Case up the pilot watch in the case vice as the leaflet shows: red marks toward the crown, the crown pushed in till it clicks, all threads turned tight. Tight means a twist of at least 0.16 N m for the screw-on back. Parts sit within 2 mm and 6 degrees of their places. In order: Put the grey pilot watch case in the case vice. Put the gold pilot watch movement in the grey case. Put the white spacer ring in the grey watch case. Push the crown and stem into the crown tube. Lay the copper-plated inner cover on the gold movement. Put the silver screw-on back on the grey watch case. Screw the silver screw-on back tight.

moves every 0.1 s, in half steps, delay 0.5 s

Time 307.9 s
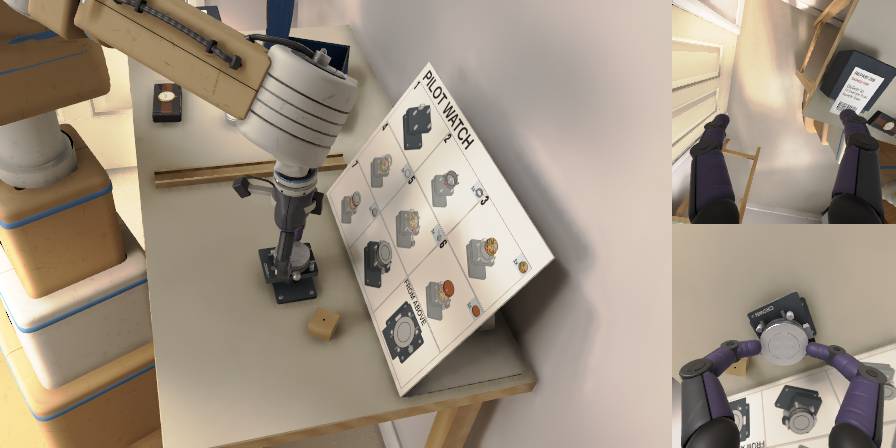C545 R499693424500600500529500596047t500467631i500531632e499592379 L412652623500600500560500420126t500575646i500426647e368565596

R498500498500546500500
R498500498500522500500
hold
hold
R498496498i500497500
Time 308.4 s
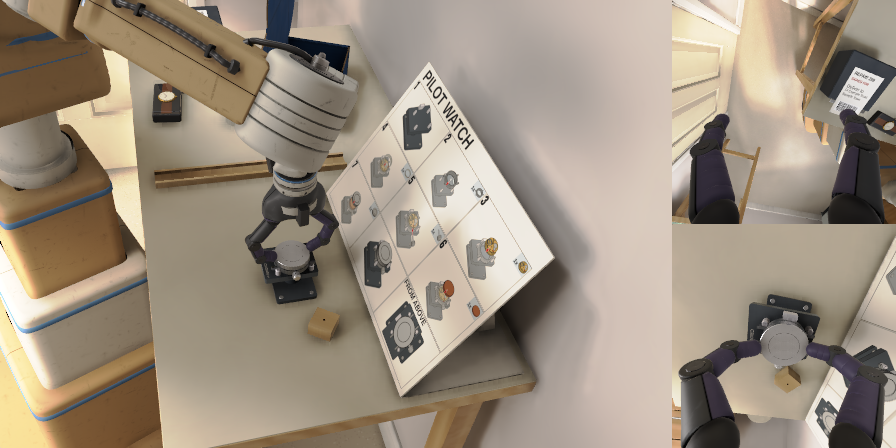C545 R499693424500600500594500533047t500468631i500532632e498593379 L412652623500600500560500420126t500575646i500426647e368565596

R498494498500498500500t500501500i500499500
R498492498500486500500t500499502i500501502
R498490498500468500500t500497503i500502503
R498490500500436500500t500497503i500503503
R498492500500406500500e505492507
